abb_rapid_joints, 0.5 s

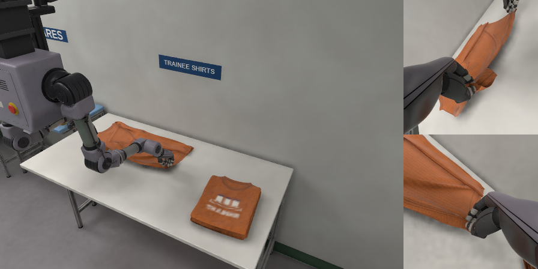R joints 2 0 76 0 -40 0, 489 -269 853, 2 1 -100, 100 0 2, 0, tips 16 44 122, 22 59 125, 5 59 125, -11 54 121, -30 55 109. L joints -8 1 104 23 -64 -37, 417 214 920, 2 -2 -100, -84 55 -2, 0, tips 17 -47 121, 21 -59 126, 5 -58 125, -11 -53 121, -30 -54 109. Torso joints 660. Base. Camera -598 -1054 1900, 76 38 -53, 46 -89 2
T_ROB_R: MoveAbsJ [2.3,-0.1,75.7,0.2,-39.6,-0.1], vmax, fine, tool0;
T_ROB_R: g_MoveTo 0.0;
T_ROB_R: Set_thumb [15.7,44.1,121.8];
T_ROB_R: Set_index [21.5,59.1,124.8];
T_ROB_R: Set_middle [5.0,58.7,124.9];
T_ROB_R: Set_ring [-11.3,53.6,121.5];
T_ROB_R: Set_little [-29.7,54.7,109.1];
T_ROB_L: MoveAbsJ [-8.2,1.1,103.5,23.5,-63.6,-37.2], vmax, fine, tool0;
T_ROB_L: g_MoveTo 0.0;
T_ROB_L: Set_thumb [16.9,-47.4,120.6];
T_ROB_L: Set_index [21.5,-59.0,125.7];
T_ROB_L: Set_middle [5.0,-58.3,124.9];
T_ROB_L: Set_ring [-11.3,-52.9,121.4];
T_ROB_L: Set_little [-29.5,-53.9,109.2];
Set_torso [659.9];
Set_base [0.0,0.0,0.0];

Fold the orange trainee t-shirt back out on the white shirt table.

T_ROB_R: MoveAbsJ [0.1,-0.3,81.6,-0.6,-43.3,0.1], vmax, fine, tool0;
T_ROB_R: Set_thumb [18.8,66.2,110.7];
T_ROB_R: Set_index [20.5,43.3,118.6];
T_ROB_R: Set_middle [5.0,51.5,121.5];
T_ROB_R: Set_ring [-11.4,53.5,121.5];
T_ROB_R: Set_little [-29.8,54.5,109.1];
T_ROB_L: MoveAbsJ [-12.9,-0.7,113.0,14.4,-64.6,-24.0], vmax, fine, tool0;
T_ROB_L: Set_thumb [19.0,-66.3,110.6];
T_ROB_L: Set_index [20.5,-41.2,118.6];
T_ROB_L: Set_middle [5.0,-50.8,121.2];
T_ROB_L: Set_ring [-11.4,-53.4,121.4];
T_ROB_L: Set_little [-29.8,-54.5,109.2];
Set_base [0.1,0.0,0.0];
